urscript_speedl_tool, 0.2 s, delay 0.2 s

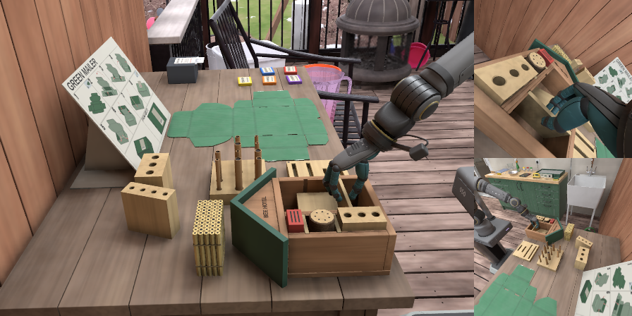R 192 470 683, 0 100 0, -100 0 0, 13, tips 12 27 105, 18 52 105, 4 53 105. Base. Camera 1400, -2 49 87, 100 3 0

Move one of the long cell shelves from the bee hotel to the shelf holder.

speedl(in_tool([0.000, 0.000, 0.000, 0.00, 0.00, 0.00]), a=5)
rq_move(243)
set_thumb([0.000, 0.019, 0.000])
set_index([0.000, -0.019, 0.000])
set_middle([0.000, -0.019, 0.000])
set_base([0.000, 0.000, 0.00])
